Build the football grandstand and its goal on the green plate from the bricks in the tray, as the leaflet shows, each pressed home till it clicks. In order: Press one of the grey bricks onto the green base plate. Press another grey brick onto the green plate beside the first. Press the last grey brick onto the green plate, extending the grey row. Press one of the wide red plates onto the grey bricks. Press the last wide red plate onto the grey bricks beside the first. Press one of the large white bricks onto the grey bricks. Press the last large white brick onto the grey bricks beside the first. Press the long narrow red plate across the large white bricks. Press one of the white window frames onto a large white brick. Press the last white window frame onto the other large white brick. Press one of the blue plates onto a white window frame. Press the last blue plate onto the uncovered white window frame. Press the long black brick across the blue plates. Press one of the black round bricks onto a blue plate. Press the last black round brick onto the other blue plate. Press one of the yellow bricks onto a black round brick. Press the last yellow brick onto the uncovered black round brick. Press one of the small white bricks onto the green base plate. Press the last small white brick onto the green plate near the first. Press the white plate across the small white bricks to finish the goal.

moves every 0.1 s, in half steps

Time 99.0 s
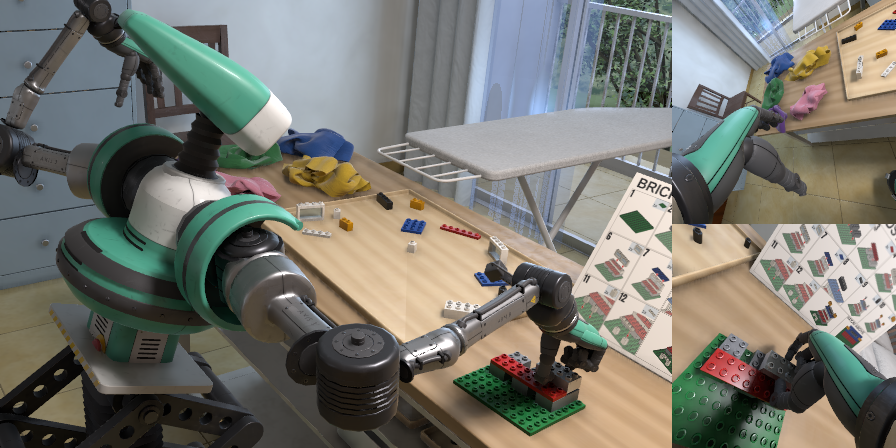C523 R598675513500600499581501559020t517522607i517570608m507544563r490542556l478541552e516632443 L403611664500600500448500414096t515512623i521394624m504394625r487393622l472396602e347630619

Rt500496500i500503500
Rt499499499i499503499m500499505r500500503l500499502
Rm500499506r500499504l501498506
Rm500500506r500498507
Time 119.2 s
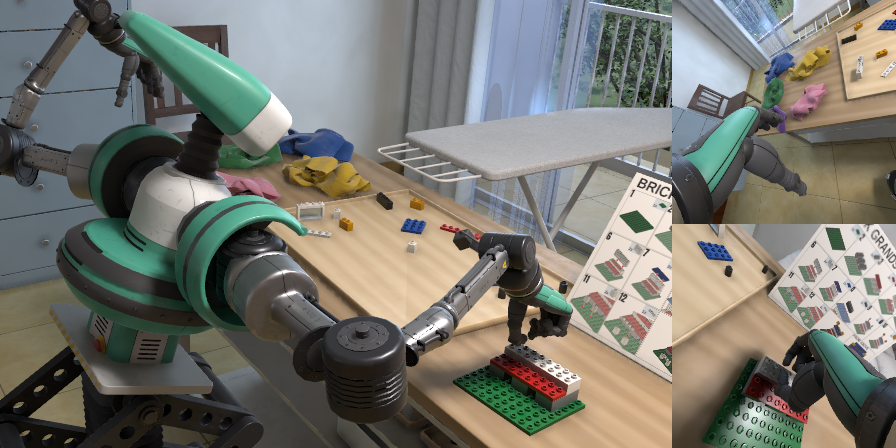C523 R588668527500600500580500560001t517535606i519559608m507544574r490540566l479539559e518630444 L403611664500600500448500414096t515512623i521394624m504394625r487393622l472396602e347630619

R500474500
R500482500
R500492500
hold
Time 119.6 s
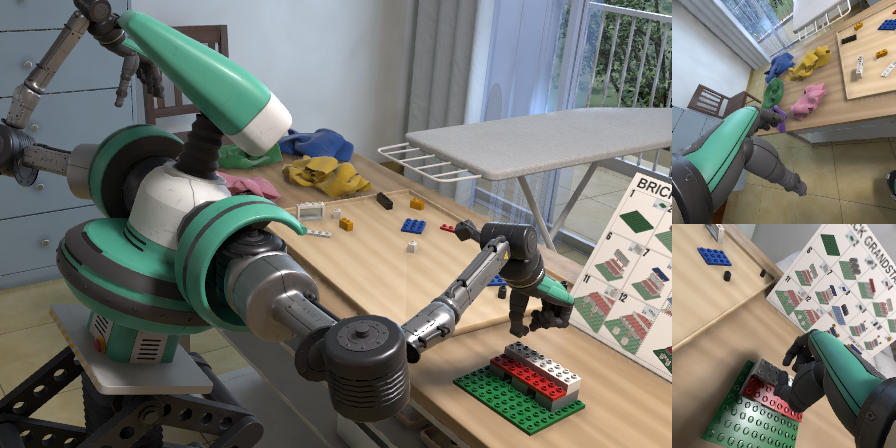C523 R588665527500600500580500560001t517535606i519559608m507544574r490540566l479539559e518630445 L403611664500600500448500414096t515512623i521394624m504394625r487393622l472396602e347630619

hold
hold
B501505503
B504516509
R497498503 B507530516
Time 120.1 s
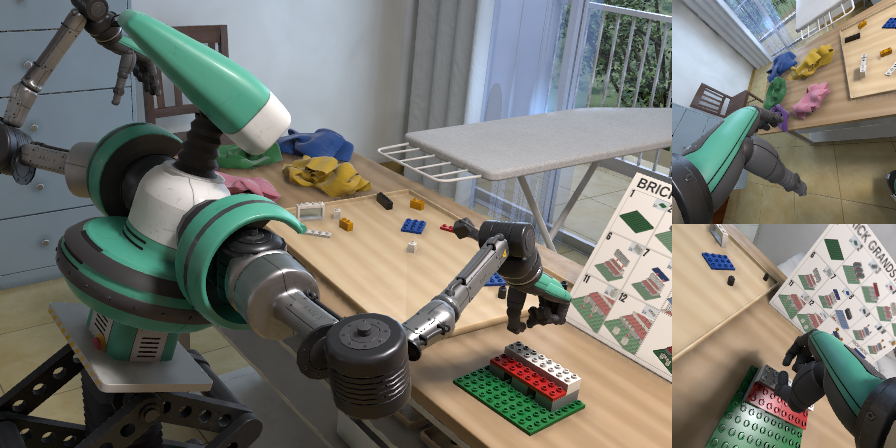C523 R587665532499600501579500562001t517535606i519559608m507544574r490540566l479539559e518630448 L400610666500600500450500414096t515512623i521394624m504394625r487393622l472396602e345630621

B509542523
B511552529
B513559532
B513561533
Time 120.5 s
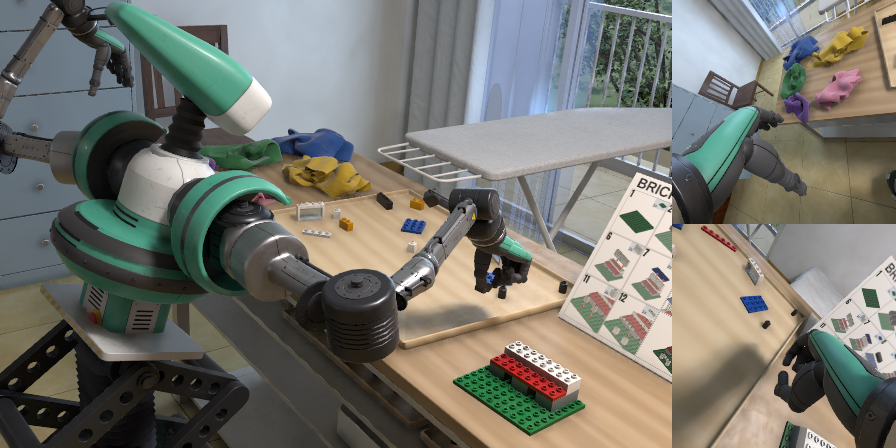C523 R578665568500600500573500568001t517535606i519559608m507544574r490540566l479539559e517630475 L380611686500600500457500410096t515512623i521394624m504394625r487393622l472396602e331630634

B512559532
B511553529
B510543524
B507531518
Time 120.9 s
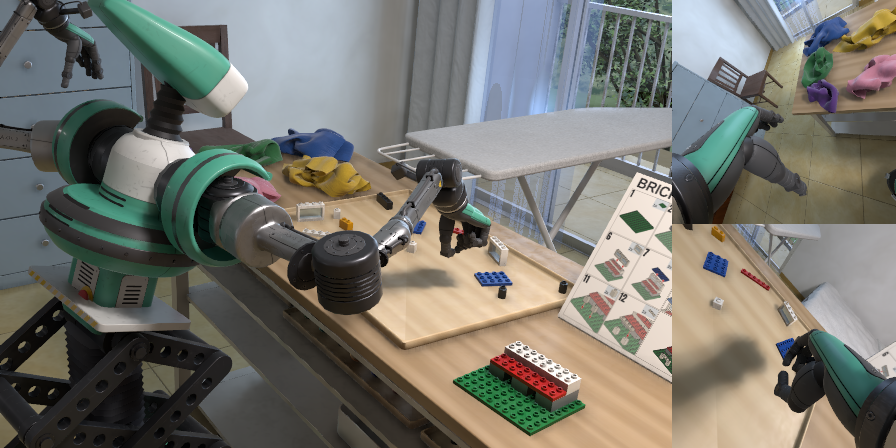C523 R566664600500600499568501574001t517535606i519559608m507544574r490540566l479539559e514630504 L360612702500600499464499407096t515512623i521394624m504394625r487393622l472396602e315630646

B504517510
hold
hold
hold
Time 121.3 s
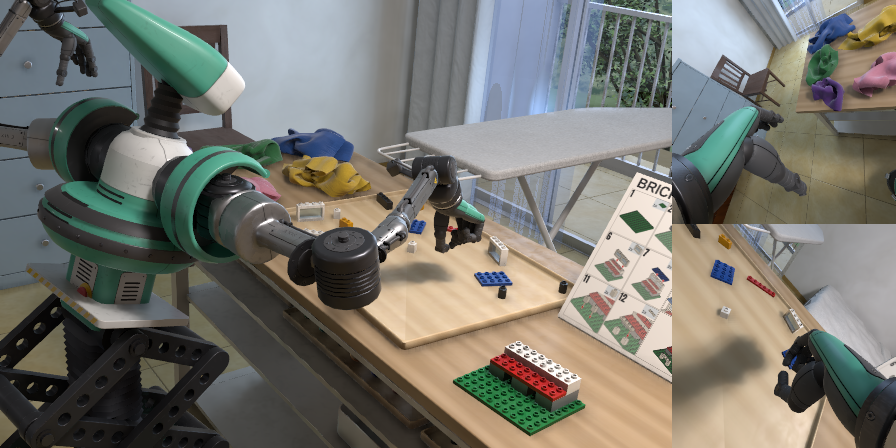C523 R565665603500600500567500574001t517535606i519559608m507544574r490540566l479539559e513630509 L358611702500600500465500406096t515512623i521394624m504394625r487393622l472396602e311630648

hold
hold
hold
hold
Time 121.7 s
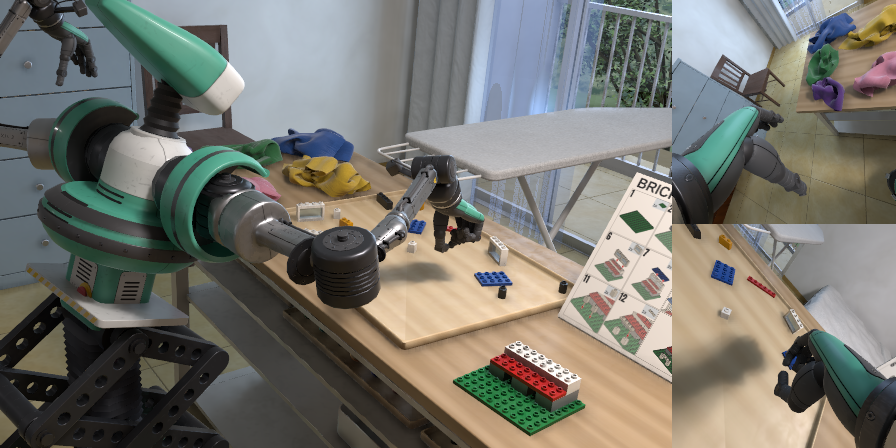C523 R565665603500600500567500574001t517535606i519559608m507544574r490540566l479539559e513630509 L358611703500600500465500406096t515512623i521394624m504394625r487393622l472396602e311630648

hold
hold
hold
R502486510t500496500i499503500
R505476524500498500500t500491501i499509500
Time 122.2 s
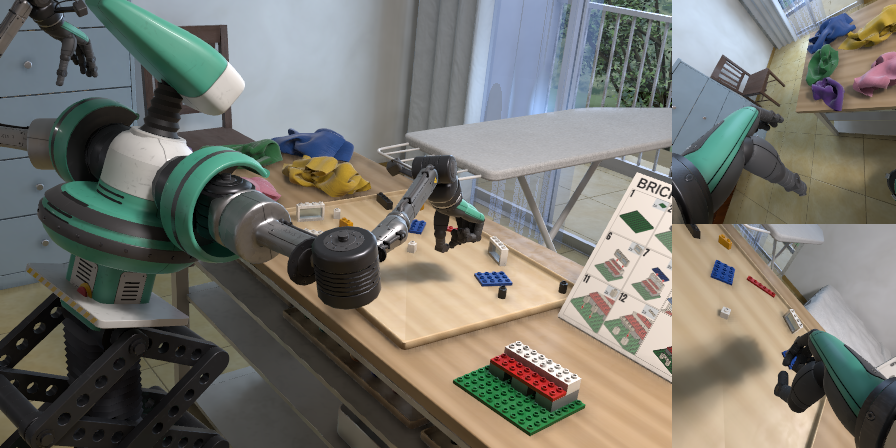C523 R565664604500600500567500574002t517534606i518560608m507544574r490540566l479539559e513630510 L358611703500600500465500406096t515512623i521394624m504394625r487393622l472396602e311630648

R509476552500496500500t500491501
R514482576500494500500
R517492594500494500500t500498499
R519500600500494500500
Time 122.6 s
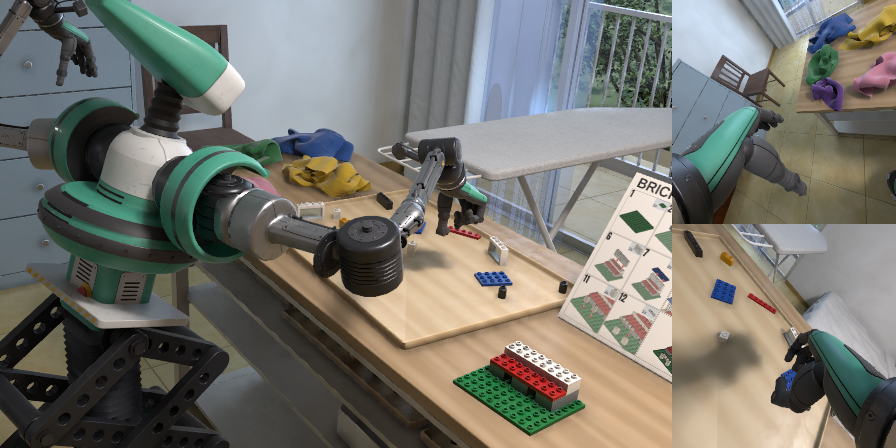C523 R568660618499600500564501577015t517526607i517568608m507544574r490540566l479539559e523629521 L358611703500600500465500406096t515512623i521394624m504394625r487393622l472396602e311630648

R518508602501492497500
R518512602501492497500
R518516602502492499500e535498590
R520518602502492499500
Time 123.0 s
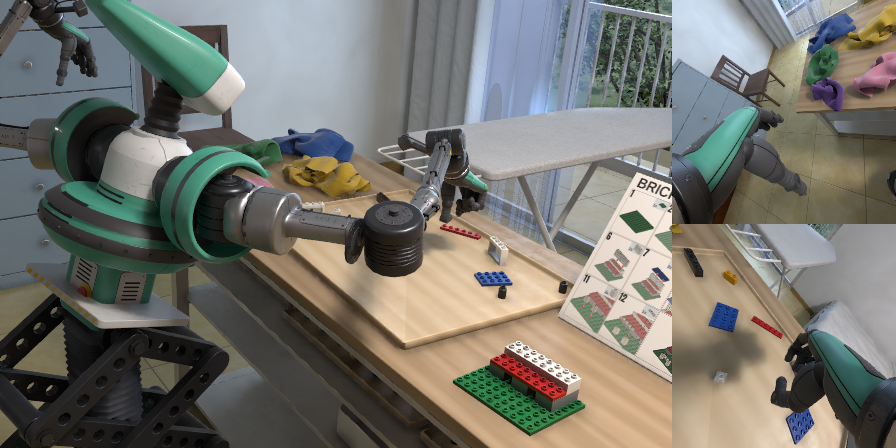C523 R572663639499600500560501580015t517526606i517568608m507544574r490540566l479539559e532630540 L358611703500600500465500406096t515512623i521394624m504394625r487393622l472396602e311630648

R519522600501494497500
R518526598501494497500
R517532594501494497500
R516536586502494499500
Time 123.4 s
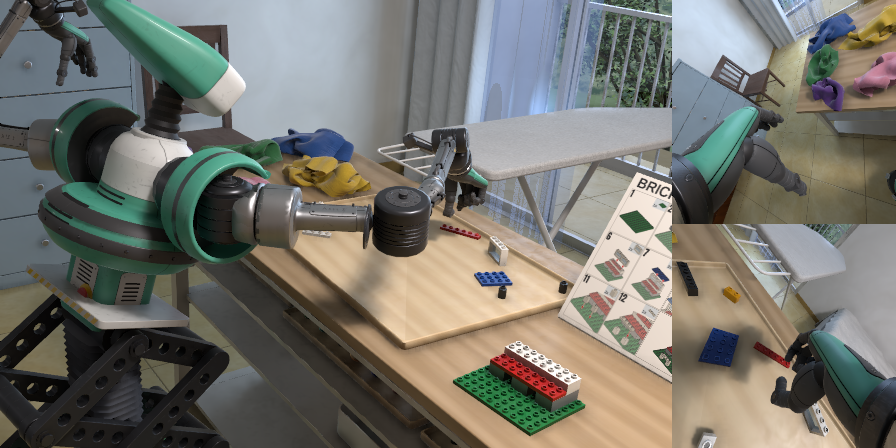C523 R576668660499600499555501583015t517526606i517568608m507544574r490540566l479539559e536631560 L358611703500600500465500406096t515512623i521394624m504394625r487393622l472396602e312630649

R514538570502494499500
R511536550
R506530528
R505520513501500497500
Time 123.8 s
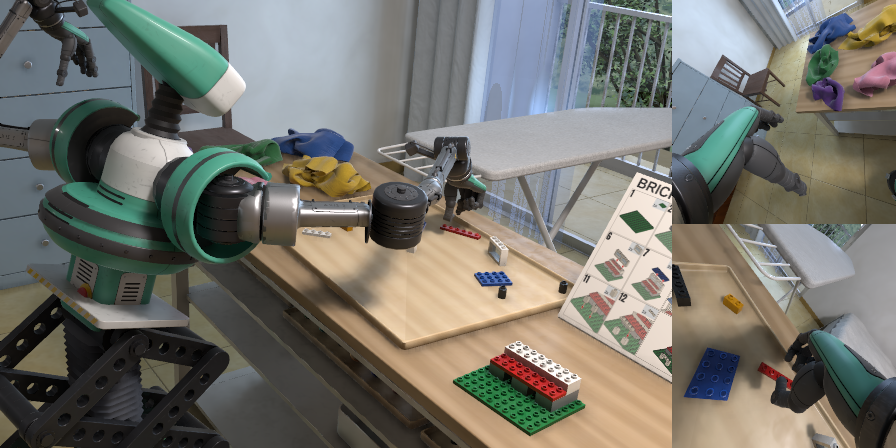C523 R578676671499600500553501585015t517526606i517568608m507544574r490540566l479539559e535634572 L358611703500600500465500406096t515512623i521394624m504394625r487393622l472396602e311630649

R503510503
hold
hold
hold
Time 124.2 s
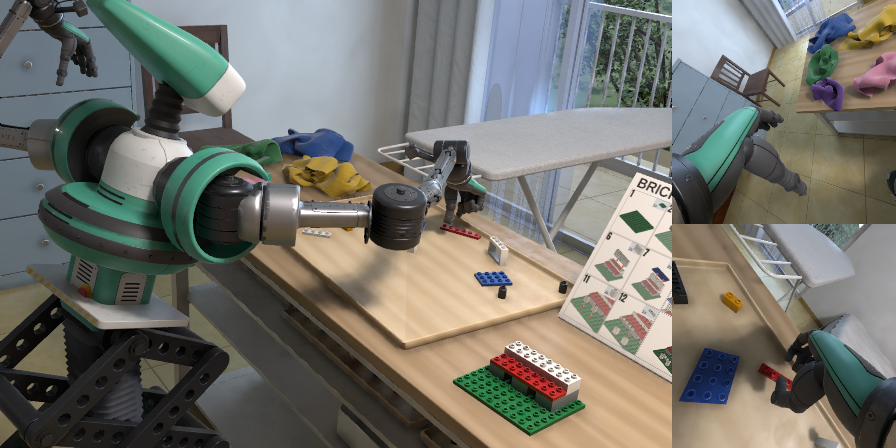C523 R578677672500600500553500585015t517526606i517568608m507544574r490540566l479539559e535634572 L358611703500600500465500406096t515512623i521394624m504394625r487393622l472396602e311630649

R496504495
R492510490
R495516491500502500500
R499518496e499500496
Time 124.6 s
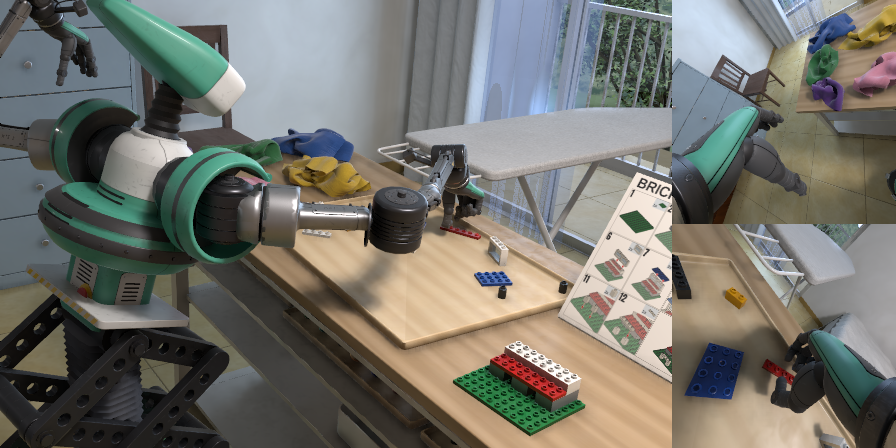C523 R577680670500600500554500584015t517526606i517568608m507544574r490540566l479539559e535635570 L358611703500600500465500406096t515512623i521394624m504394625r487393622l472396602e311630649

R500520500e497500499
R500518500
R500520500
R500514500
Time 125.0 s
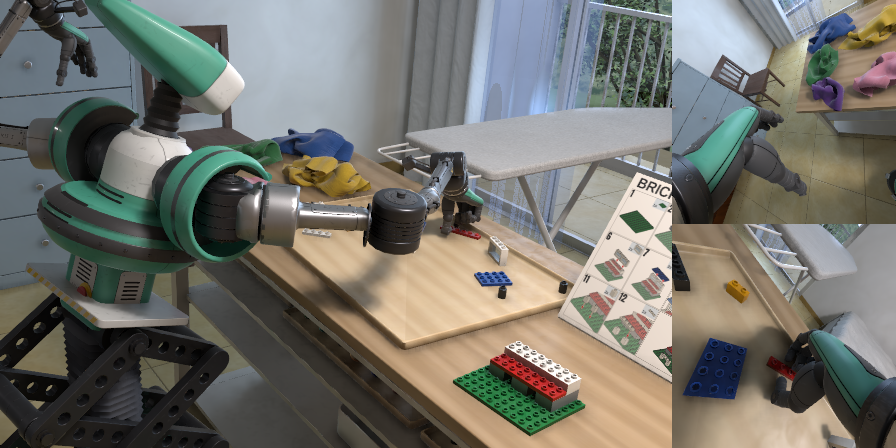C523 R577684670500600500554500584015t517526606i517568608m507544574r490540566l479539559e535636570 L358611703500600500465500406096t515512623i521394624m504394625r487393622l472396602e311630648

R500508500
hold
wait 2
Rt500502500i500498500
Rt500505500i500496500
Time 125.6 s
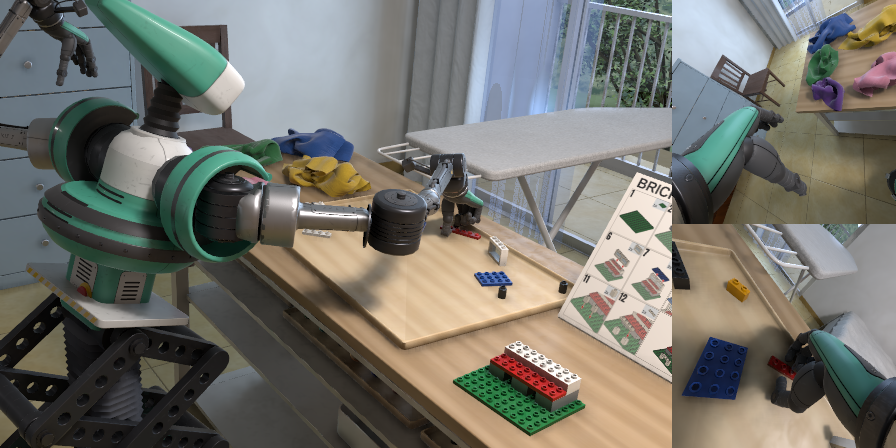C523 R577684670500600500554500584014t517527606i518567607m507544574r490540566l479539559e535636570 L358611703500600500465500406096t515512623i521394624m504394625r487393622l472396602e311630648

hold
Ri500496501
Ri500496501
Rt500502501i500496501
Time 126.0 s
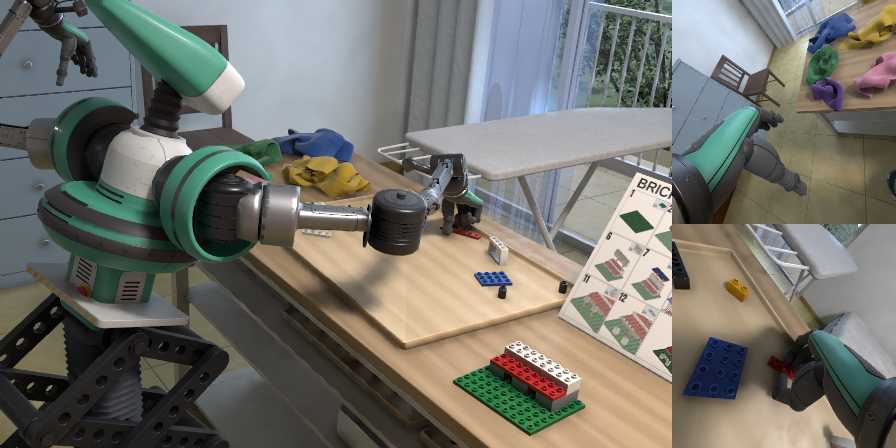C523 R577684670500600500554500584007t517531606i518562608m507544574r490540566l479539559e535636570 L358611703500600500465500406096t515512623i521394624m504394625r487393622l472396602e311630648

Rt500502500i500495500
Rt500503500i500495500
Rt500500499i500499500
Rt501501499i501498499m500500499r500500499
Rt501504498i501496498m500500497r500500497l500500498
Rt501505497i501495497
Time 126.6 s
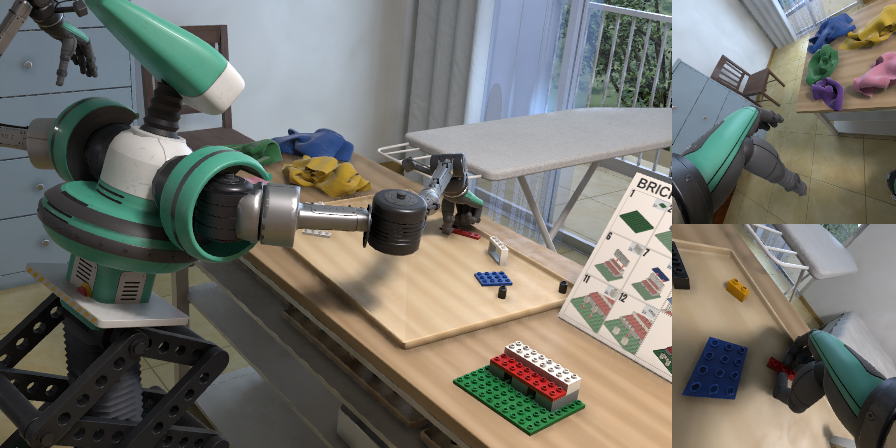C523 R577684670500600500554500584004t518532606i519559607m507544573r490540565l479539559e535636570 L358611703500600500465500406096t515512623i521394624m504394625r487393622l472396602e311630648

Rm500500497r500500497l501500497
Rt500506498i501494498m500500497r500500497
Rm500500497r500500497l501501497
R500498500m500500497r500500497
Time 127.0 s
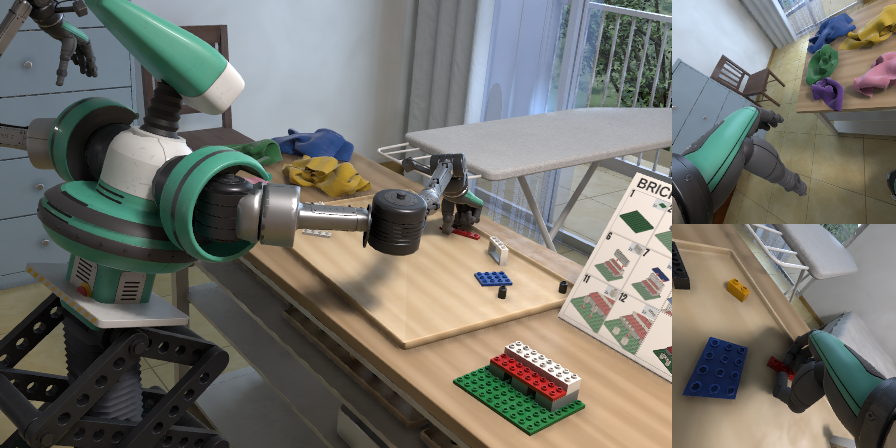C523 R577684670500600500554500584004t518533606i519559608m507544569r491540561l479539556e535636570 L358611703500600500465500406096t515512623i521394624m504394625r487393622l472396602e311630648

R500494500i501493497m500500497r500500497l500500498
R500484500m500500497r500500497l500500498
R500476500
R500472500m500500497r499501498l500501498
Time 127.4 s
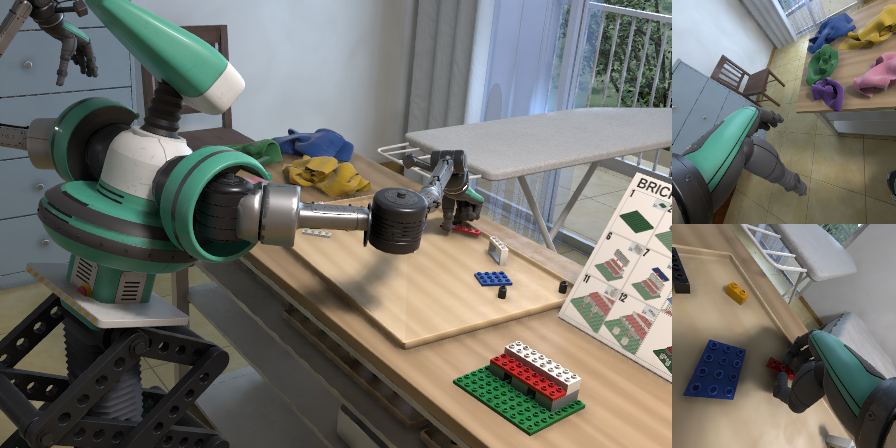C523 R577681670500600500554500584004t518533607i519559608m507544565r491540558l479540553e535635570 L358611703500600500465500406096t515512623i521394624m504394625r487393622l472396602e311630648

R499472498
R500476500
R500482500m500501499r500502499l500501499
hold
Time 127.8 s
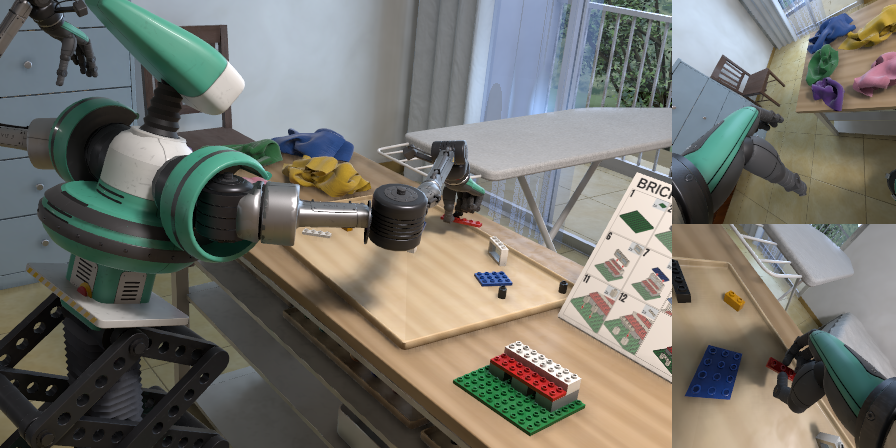C523 R577677670500600500554500584004t518533607i519559608m507544563r490541557l479541551e535634570 L358611703500600500465500406096t515512623i521394624m504394625r487393622l472396602e311630648

hold
hold
R495488487
R488476468500502500500
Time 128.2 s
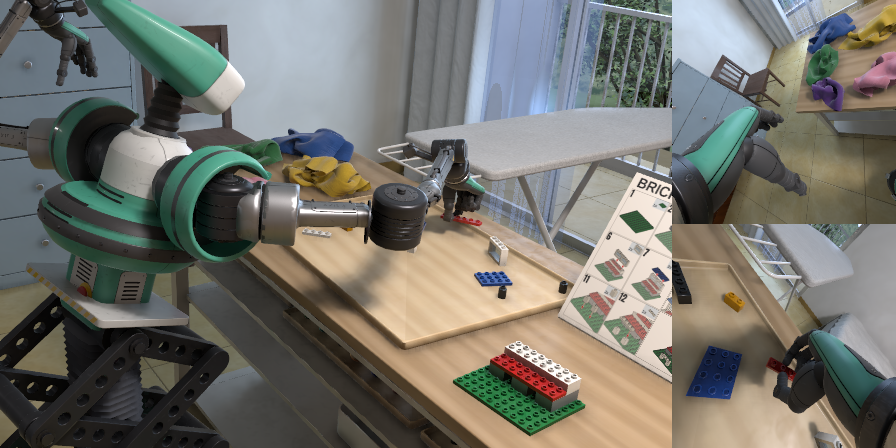C523 R577676670500600500554500584004t518533607i519559608m507545563r490542556l478542551e535634569 L358611703500600500465500406096t515512623i521394624m504394625r487393622l472396602e311630648

R481470441500504500500
R475474418501506502500
R471478402501506502500e493488400
R470482394501506502500e484488392
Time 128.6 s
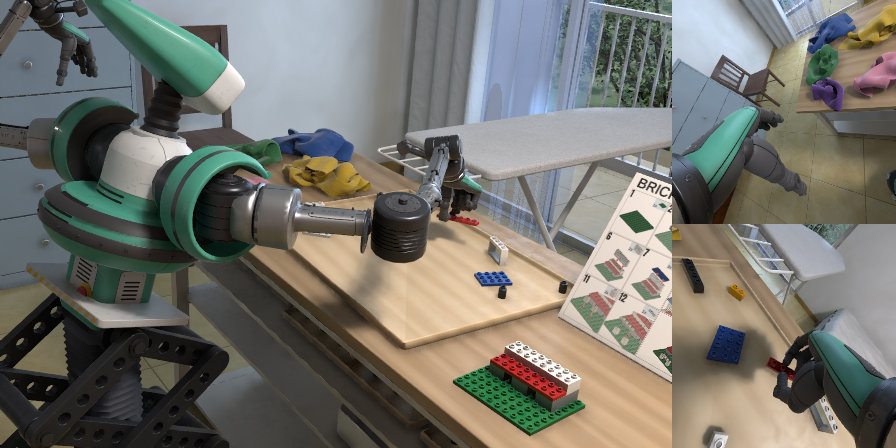C523 R572670654500600501557499582004t518533607i519559608m507545563r490542556l478542551e535632552 L358611703500600500465500406096t515512623i521394624m504394625r487393622l472396602e311630648

R472484389499508503500
R478486386499508503500
R481488385499508503500
R486490385500508504500
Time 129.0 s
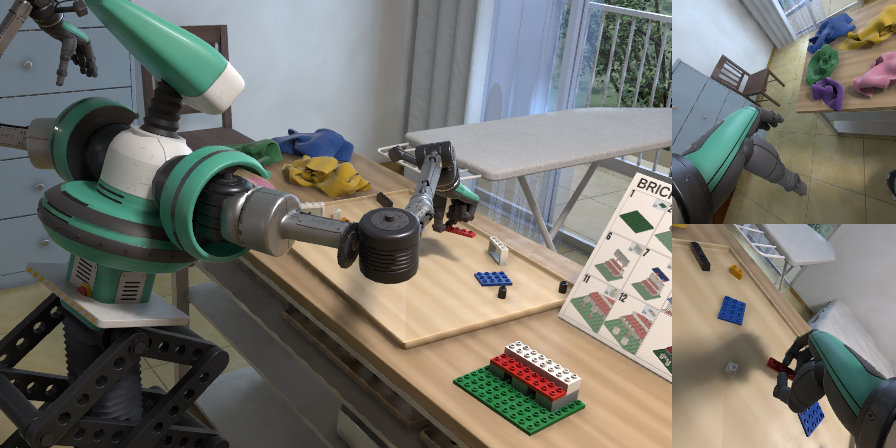C523 R567667631500600502562499579004t518533607i519559608m507545563r490542556l478542551e528631530 L358611703500600500465500406096t515512623i521394624m504394625r487393622l472396602e311630648

R490490384500506504500
R492492385499506503500
R496492384501508502500
R502494383501508502500e426498424
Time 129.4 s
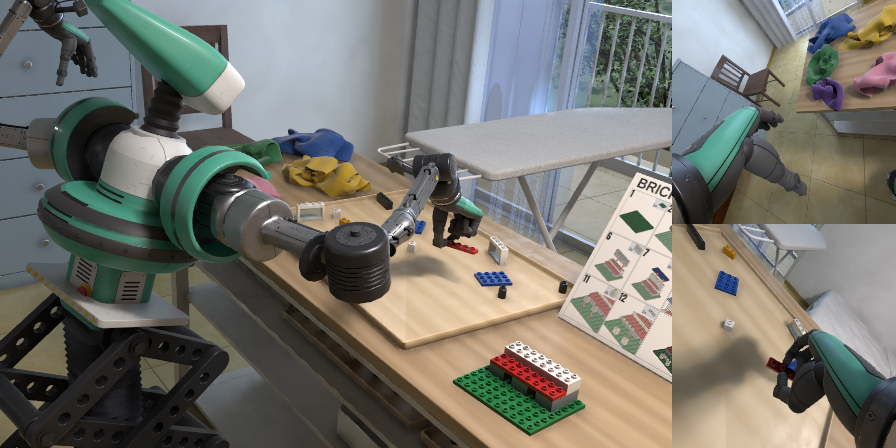C523 R565665607499600502566499575004t518533607i519559608m507545563r490542556l478542551e515629511 L358611703500600500465500406096t515512623i521394624m504394625r487393622l472396602e311630648

R509496385500508504500e428504436
R512498386500508504500e430506446
R516496387501508502500
R520496385501508502500
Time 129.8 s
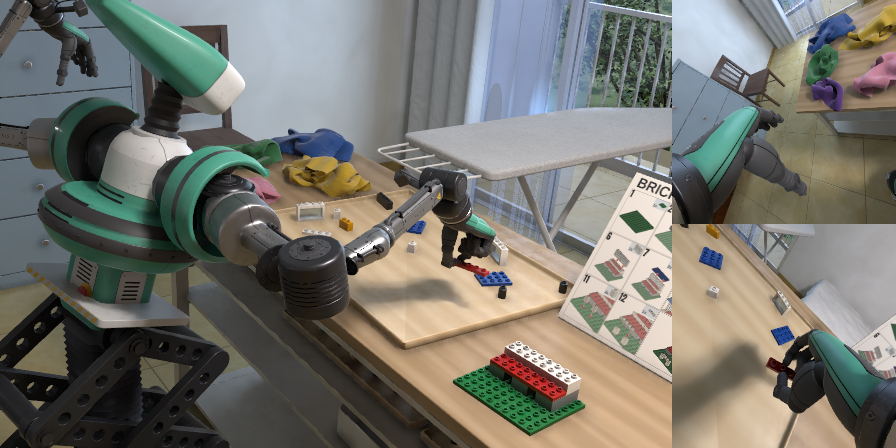C523 R567664583498600503570499571004t518533607i519559608m507545563r490542556l478542551e499630499 L358611703500600500465500406096t515512623i521394624m504394625r487393622l472396602e311630648

R523500388499508503500
R528500390501508502500
R533502391501508502500e461510483
R537502391501508502500e475512490
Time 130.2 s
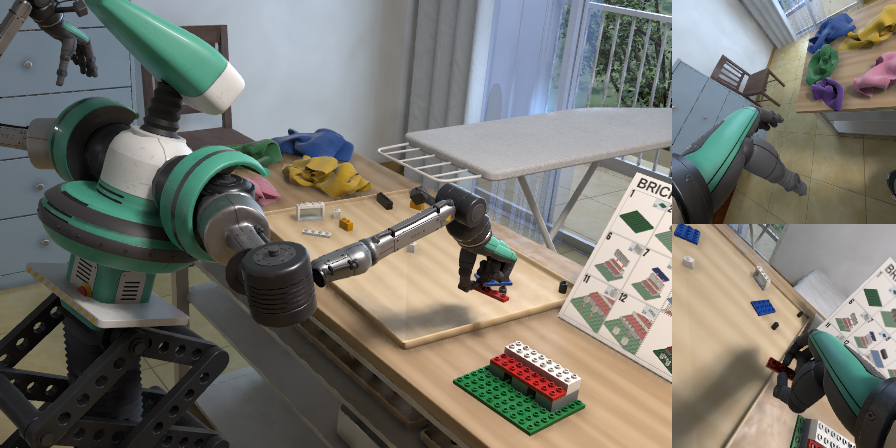C523 R573664560497600504574500567004t518533607i519559608m507545563r490542556l478542551e489631494 L358611703500600500465500406096t515512623i521394624m504394625r487393622l472396602e311630648

R543504394500506500500e485508495
R545506395500506500500e497506499
R545508401500508500500
R544512408500508500500
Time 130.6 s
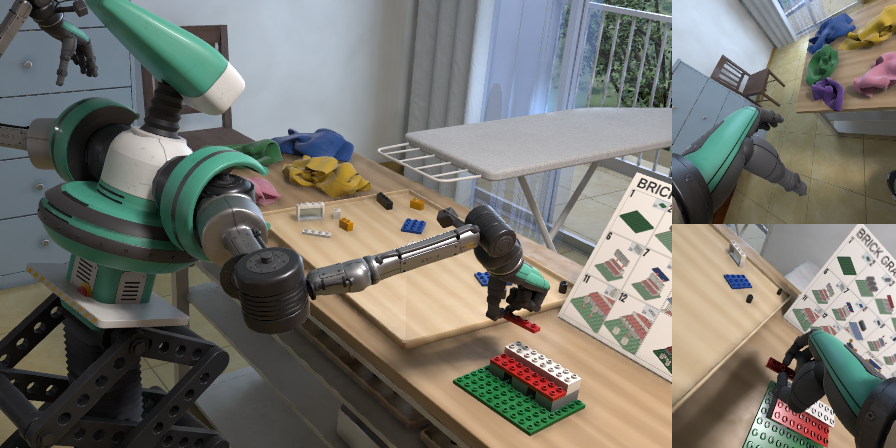C523 R582665538497600505578499563004t518533607i519559608m507545563r490542556l478542551e488632493 L358611703500600500465500406096t515512623i521394624m504394625r487393622l472396602e311630648

R539516423500506500500
R533518440500504500500
R521518464
R512514480498502501500
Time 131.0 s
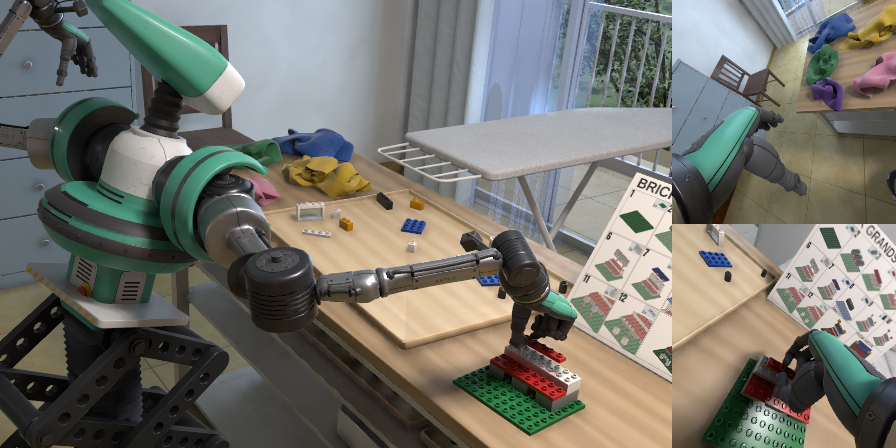C523 R588669525496600506579500561004t518533607i519559608m507545563r490542556l478542551e491632495 L358611703500600500465500406096t515512623i521394624m504394625r487393622l472396602e311630648

R504508494
hold
R500500500
hold
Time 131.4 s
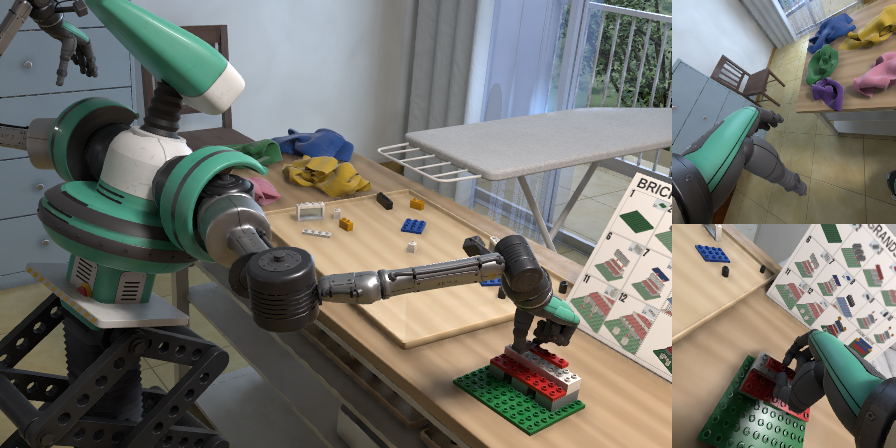C523 R589670524496600505580500560004t518533607i519559608m507545563r490542556l478542551e491632495 L358611703500600500465500406096t515512623i521394624m504394625r487393622l472396602e311630648

hold
R498500494502502499500
R496502489503504501500
R496504491503502501500
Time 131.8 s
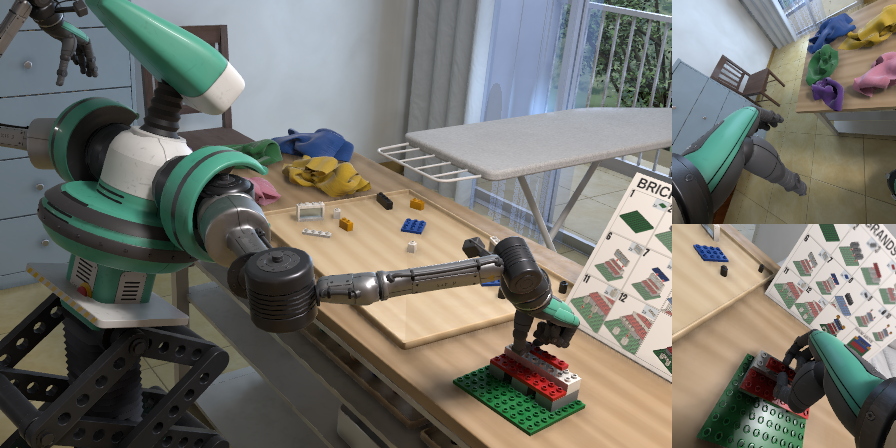C523 R589671523496600506581500559004t518533607i519559608m507545563r490542556l478542551e490632494 L358611703500600500465500406096t515512623i521394624m504394625r487393622l472396602e311630648

R499506496
R500508500
R500508500
R500508500
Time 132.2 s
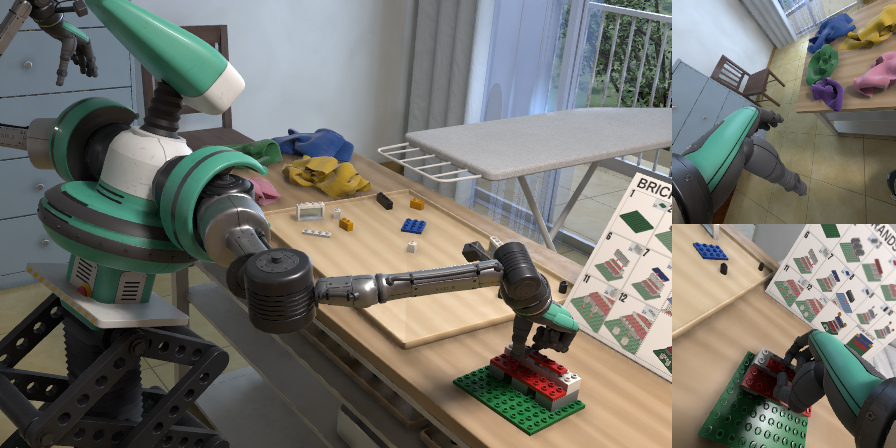C523 R589672522496600507581500559004t518533607i519559608m507545563r490542556l478542551e490633494 L358611703500600500465500406096t515512623i521394624m504394625r487393622l472396602e311630648

R500506500
R500504500
hold
hold
R500500500501500502500
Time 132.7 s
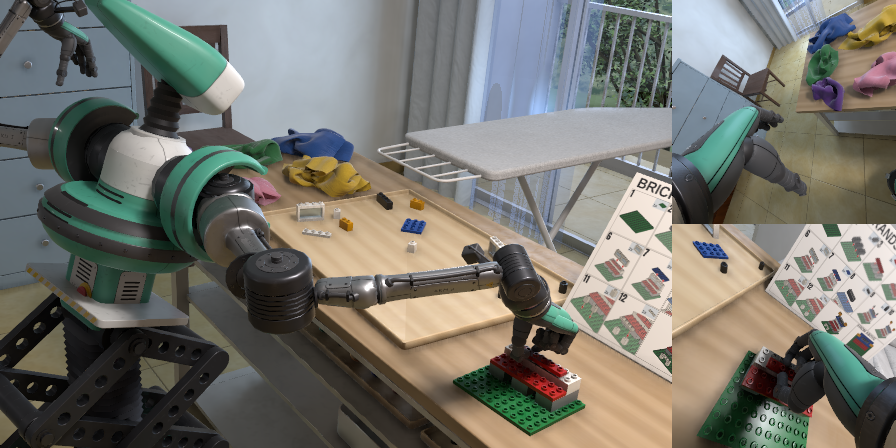C523 R589673522496600507581500559004t518533606i518559608m507545563r490542556l478542551e490633494 L358611703500600500465500406096t515512623i521394624m504394625r487393622l472396602e311630648

R500496500
R500496500500498500500
hold
R500500500500498500500
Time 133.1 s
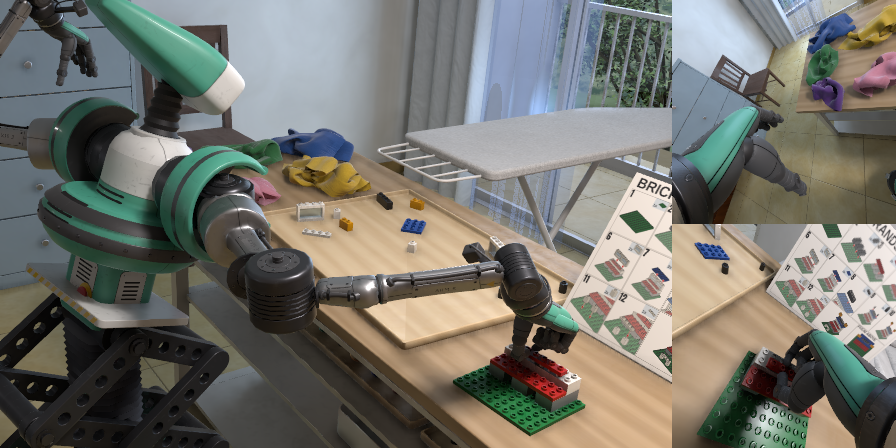C523 R589672522495600507580500560004t518533607i518559608m507545563r490542556l478542551e490633494 L358611703500600500465500406096t515512623i521394624m504394625r487393622l472396602e311630648

R501502502
hold
R500502500
hold
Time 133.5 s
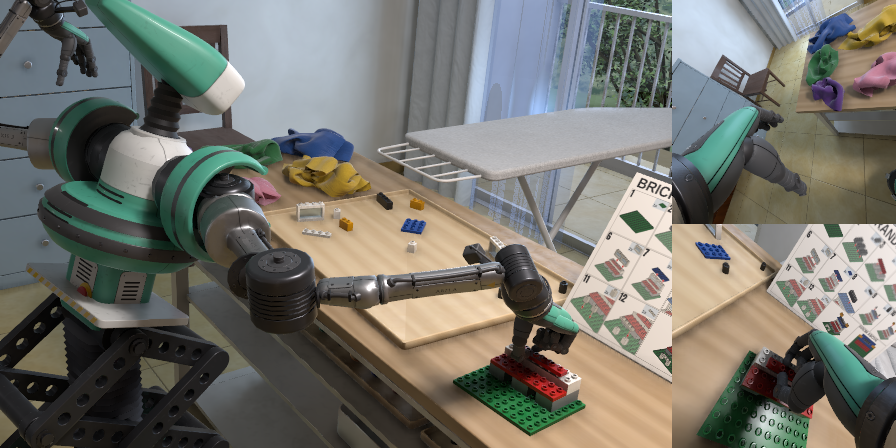C523 R589673523495600507580500560004t518533607i518559608m507545563r490542556l478542551e491633495 L358611703500600500465500406096t515512623i521394624m504394625r487393622l472396602e311630648

hold
Rt501504499i501495497
Rt500501500i500498499
Rt500499500i500501500
Rt500499500i500502500
Rt500498500i500502500
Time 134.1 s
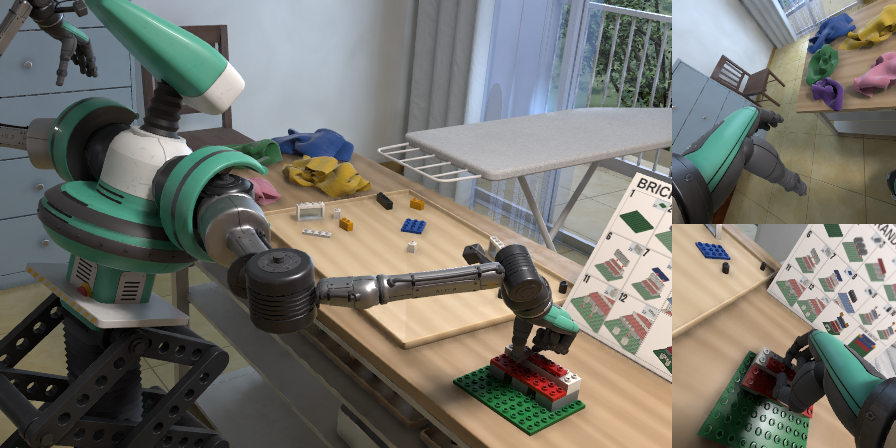C523 R589673523495600507580500560006t518532607i518561608m507545563r490542556l478542551e490633495 L358611703500600500465500406096t515512623i521394624m504394625r487393622l472396602e311630648

Rt500497501i500503500
Rt500496500i500504500
Rt500498499
hold
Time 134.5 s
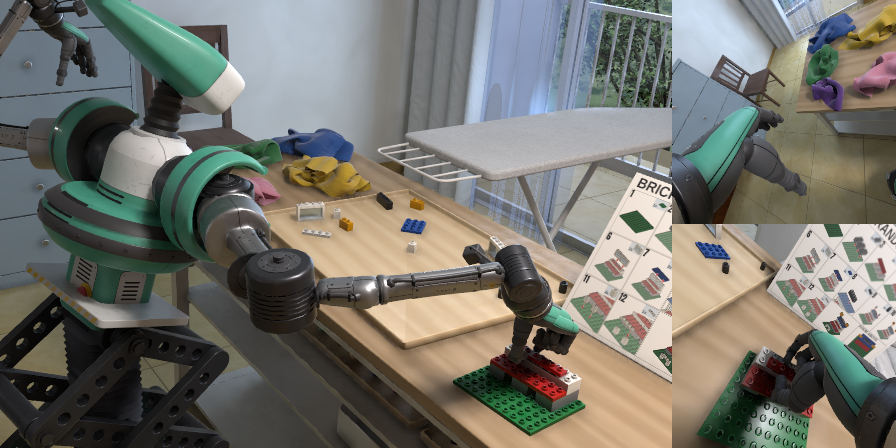C523 R589673522495600507580500560012t518528606i518565608m507545563r490542556l478542551e490633495 L358611703500600500465500406096t515512623i521394624m504394625r487393622l472396602e311630648

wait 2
R500498500
R500496500
R500492500i499501500m500499503r500499502l500499501
R498488501m500499506r500499504l500499503
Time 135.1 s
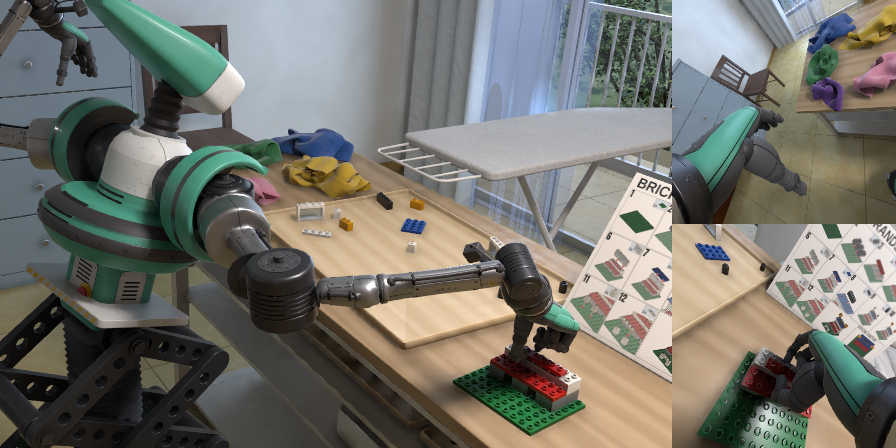C523 R589672523495600507580500560012t518528606i518565608m507544564r490542557l478541551e491633495 L358611703500600500465500406096t515512623i521394624m504394625r487393622l472396602e311630648

R498484501i499500500l501497504
R500484500m500500506r500499506l501499505
R500488500m500500506
Rr500499505l500500503
